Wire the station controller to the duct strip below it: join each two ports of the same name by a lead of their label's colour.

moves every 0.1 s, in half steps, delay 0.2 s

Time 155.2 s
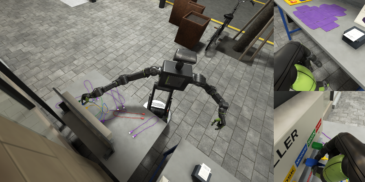C556 R395777395462580454421497562003t515535624i516560625m507546563r490543556l478542551e488755454 L708783347448580469449500586018t515476625i515430626m506456574r490460566l479461559e732779452

hold
R501500496
R500502492494500502500
R501506489488500503500
R500506485490498501500
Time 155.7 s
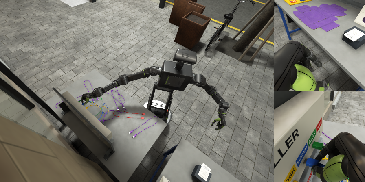C556 R394777395461580454421498562002t515536624i516560625m507546563r490543556l478542551e488755454 L709784347448580469449500586018t515476625i515430626m506456574r490460566l479461559e732779452

R498502484
R498502484498498499500
R500502485
R500502485
hold
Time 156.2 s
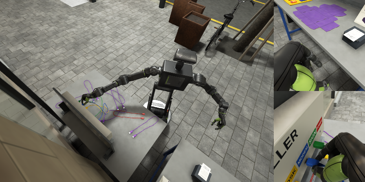C556 R394778394461578450421500562002t515536623i516560625m507546563r490543556l478542551e488755454 L709783347448580469449500586018t515476625i515430626m506456574r490460566l479461559e732779452

hold
R499502482499498496500
R498500478498498494500t506527488
hold
hold
